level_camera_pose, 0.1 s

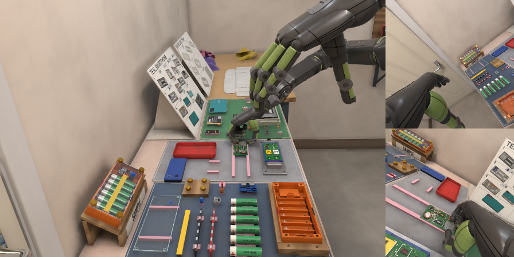R 132 520 968, -8 98 -19, -99 -6 12, 10, tips 18 29 106, 17 65 108, 6 43 74, -10 40 66, -22 39 59. L 139 154 412, 0 100 0, 99 0 -12, 96, tips 15 12 123, 21 -106 124, 4 -106 125, -13 -107 122, -28 -104 102. Base. Camera 1368, -3 42 91, 100 7 0
R533630492492598481401494512010t500500500i500500500m500500500r500500500l500500500 L535538353500600500599500488096t500500500i500500500m500500500r500500500l500500500 B500500500

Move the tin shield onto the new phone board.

R533630492492598481401495512010t500502500i500498500l500500499
